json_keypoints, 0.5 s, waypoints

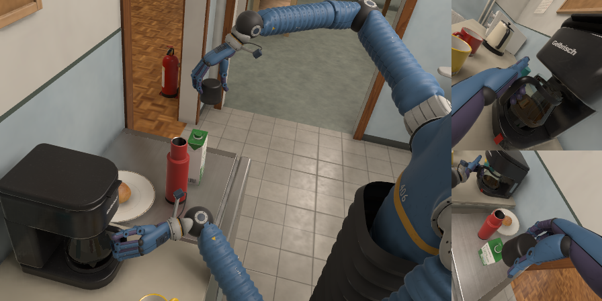R 682 -340 327, 0 0 -100, 85 53 0, 78, tips 14 -2 144, 23 91 143, 6 92 143, -10 86 138. L 818 170 123, 100 0 -7, 0 -100 0, 0, tips 71 -111 90, 21 -56 104, 4 -58 111, -12 -54 105. Camera 464 827 958, 10 -80 -60, -97 -21 12
{"right": {"points": [681.7, -340.0, 446.6, 640.1, -366.5, 326.7, 723.1, -314.1, 326.5], "thumb": [14.0, -1.7, 144.0], "index": [22.9, 91.2, 142.8], "middle": [6.1, 91.9, 143.1], "ring": [-10.4, 85.8, 138.2]}, "left": {"points": [698.4, 169.9, 131.2, 818.1, 159.9, 122.9, 818.1, 179.9, 122.8], "thumb": [71.3, -111.0, 90.4], "index": [21.4, -56.3, 104.2], "middle": [4.4, -58.3, 110.5], "ring": [-11.6, -54.5, 105.1]}}

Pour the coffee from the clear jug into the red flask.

{"right": {"points": [681.6, -339.9, 446.9, 646.8, -362.1, 326.9, 716.2, -318.2, 326.8], "thumb": [16.4, 34.6, 146.9], "index": [20.0, 60.7, 138.5], "middle": [6.6, 75.4, 140.2], "ring": [-10.3, 82.4, 138.5]}, "left": {"points": [702.5, 171.5, 131.5, 822.2, 161.5, 123.0, 822.2, 181.5, 123.0], "thumb": [62.9, -115.0, 88.7], "index": [21.4, -48.4, 94.0], "middle": [5.4, -49.6, 99.6], "ring": [-11.6, -46.7, 95.8]}}
